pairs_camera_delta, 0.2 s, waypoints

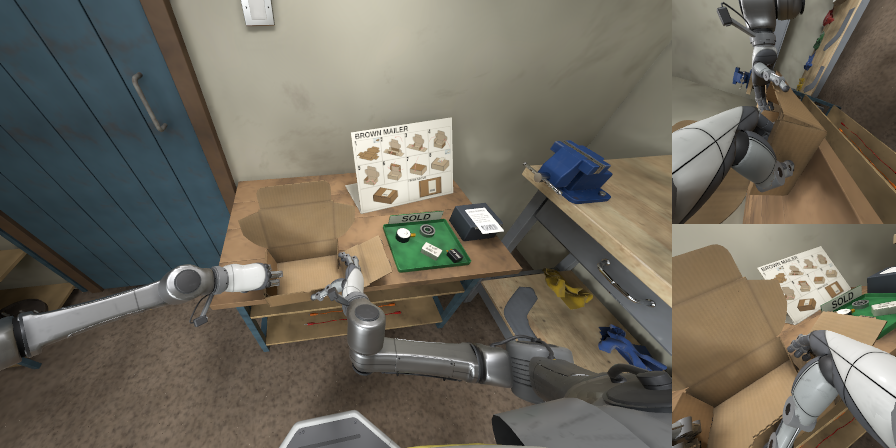R -25 146 716, -68 7 73, 55 -61 57, 104, tips 7 -23 126, 24 126 127, 6 126 127, -11 126 123. L -198 163 724, 11 18 98, -98 18 8, 11, tips 17 -42 131, 25 -70 135, 6 -68 134, -11 -46 61. Base. Head -9 46. Camera 672, 0 -70 -72

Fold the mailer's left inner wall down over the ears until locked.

R: position x=+0 y=+0 z=+0 rotation rx=-0.1 ry=+0.0 rz=+0.0 grip=-1 thumb thumb_x=+0 thumb_y=+0 thumb_z=+0 index index_x=+1 index_y=+0 index_z=+0 middle middle_x=+0 middle_y=-1 middle_z=-1 ring ring_x=+0 ring_y=+0 ring_z=+0 | L: position x=+0 y=+9 z=+9 rotation rx=-1.0 ry=-3.6 rz=+0.7 grip=-11 thumb thumb_x=+0 thumb_y=-13 thumb_z=-4 index index_x=-1 index_y=+11 index_z=-3 middle middle_x=+0 middle_y=+9 middle_z=-3 ring ring_x=+0 ring_y=+0 ring_z=+1 | base forward=+0 left=+0 turn_left=+0.0
